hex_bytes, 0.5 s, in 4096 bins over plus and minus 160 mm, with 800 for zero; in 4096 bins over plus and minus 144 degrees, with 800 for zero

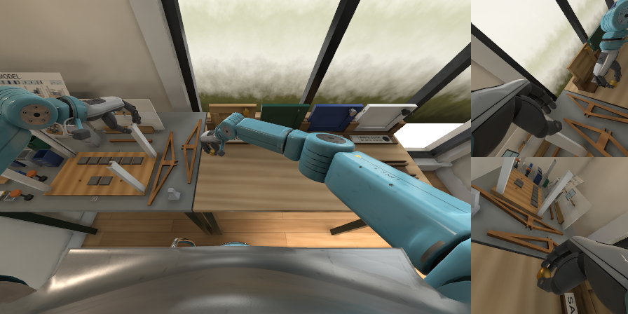R -106 563 410, -1 100 0, -86 -1 50, 19, tips 15 27 124, 25 60 126, 7 63 125. L -340 368 374, 8 98 19, -37 21 -91, 25, tips 15 -27 125, 24 -66 126, 6 -66 125. Base. Head 0 56. Camera 631, 0 83 56, 100 0 0

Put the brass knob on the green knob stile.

8027FE7F3800800800F3B8008008007F67ED7F7800800800800800800800800800BCC800800800800800800800800800800800800800800
